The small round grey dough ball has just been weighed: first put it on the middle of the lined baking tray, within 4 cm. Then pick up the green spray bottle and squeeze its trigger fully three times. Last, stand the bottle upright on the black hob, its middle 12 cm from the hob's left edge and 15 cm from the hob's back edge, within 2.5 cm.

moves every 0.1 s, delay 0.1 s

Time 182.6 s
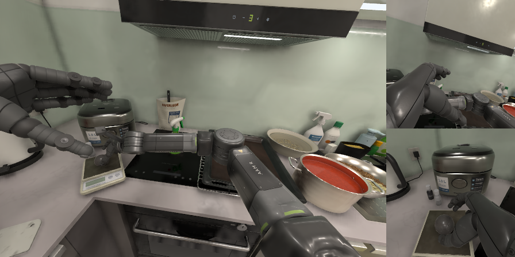C527 R415597358434574489470487594064t515507625i524587626m506587625r490540566l478539559e533561336 L466520296583540538516549414096t515512623i521394624m504394625r487393622l472396602e409589254

R493511497 L504487502e492486500
R496505498 Le497494500
L501497499
hold
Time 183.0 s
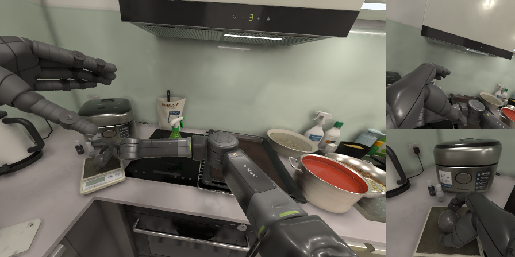C528 R412602357434574489470487594064t515508625i524586626m506587625r490540566l478539560e530563335 L468514297583540539516549414096t515512623i521394624m504394625r487393622l472396602e406582254

Rt500505500i500495500m500494500
Rt500510500i500490500m500489500
Rt500502500i500499500m500499500r500500499l501500499
Rt500502500i500500499m501500500r500500498l501500498
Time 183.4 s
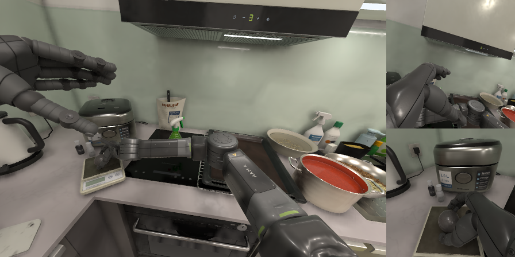C528 R412602358434574489470487594055t515512625i524582626m506582625r490540566l478539560e530564335 L468514297583540539516549414096t515512623i521394624m504394625r487393622l472396602e406582254

Rt500502500i500496500m500496500r500500499l501500500
Rt500504500i500495500m500495500
Rt500504500i500495500m500495500r500500501l500500501
Ri500499500m500499500
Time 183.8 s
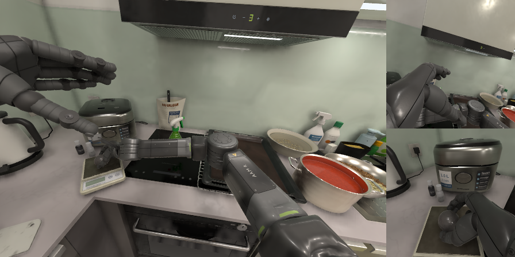C528 R412602358434574489470487594048t515515625i524578625m506578626r490540565l479539559e530564335 L468514297583540539516549414096t515512623i521394624m504394625r487393622l472396602e406582254

Rm500498500r500500499l500500499
Rl500500498
Rt500502500i500499500r500501498
hold
Rt500503500
Ri500499500m500498500r500500499
Rm500497499
Ri500498500 L501499498
R501499500t500502499 L501498497
hold
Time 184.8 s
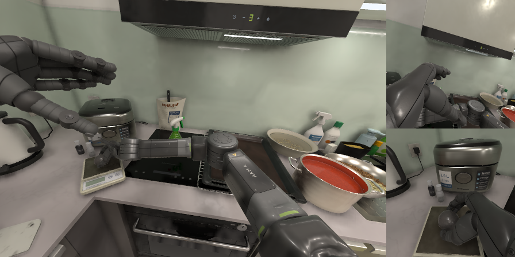C528 R412602358434574489470487594043t516518625i524576625m506576625r490541563l479539558e530564335 L468514297583540539516549414096t515512623i521394624m504394625r487393622l472396602e406582254

hold
L500499499
R500499499
R500497499
R502488499
R505477499e504485501
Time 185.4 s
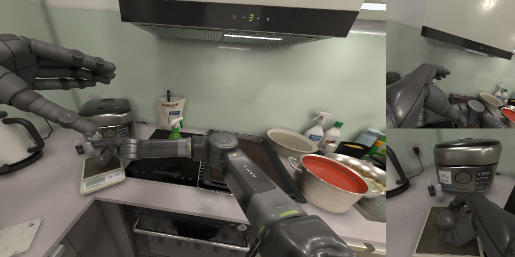C528 R412602358434574489470487594042t516518624i524575625m506576625r490541563l479539558e530564335 L468514297583540539516549414096t515512623i521394624m504394625r487393622l472396602e406581254

R513466499e512479503
R522463499500501500500e521477503
R537468499500503500500e534484505
R549476498500506500500t500502500e544489504 L501499499
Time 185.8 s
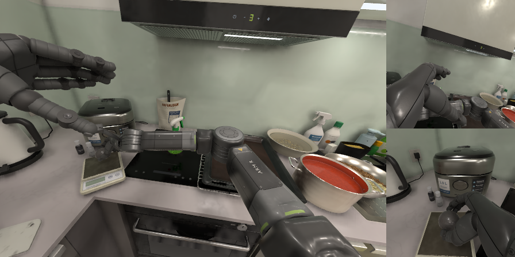C528 R417592358434574490471487595042t515518624i524575625m506575625r490541563l479539558e535557336 L468514297583540539516549414096t515512623i521394624m504394625r487393622l472396602e406581254

R558488497499508500500e551496503
R560492497500509500500e552498500
R561497496500510500500e551500497
R560497496500510500500e550501494
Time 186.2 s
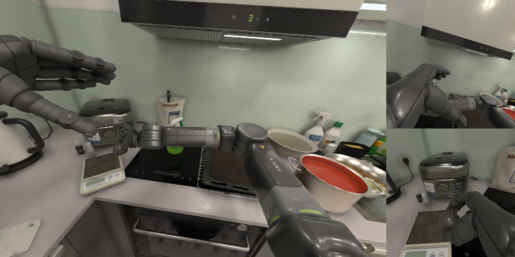C528 R436585357433574496480487597041t515519624i524575625m506575625r490541563l479539558e553554337 L468514297583540539516549414096t515512623i521394624m504394625r487393622l472396602e406582254

R560496497500510500500e550499490
R560497497500510499500t500501500
R561497498500511499500m500499500r500500501
R560498499499510500500
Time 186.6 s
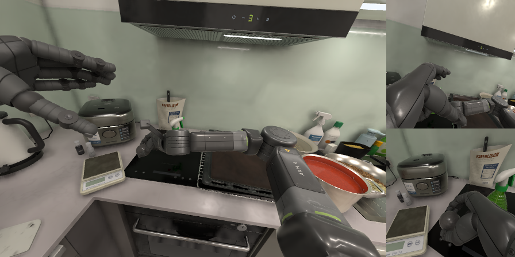C527 R460584357432574506493486599041t515519624i524575625m506575625r490541563l479539558e573555333 L468514297583540539516549414096t515512623i521394624m504394625r487393622l472396602e406582254

R560498502499510500500
R559498503500510500500
R559499504500510499500l500500501
R559498505500510500500
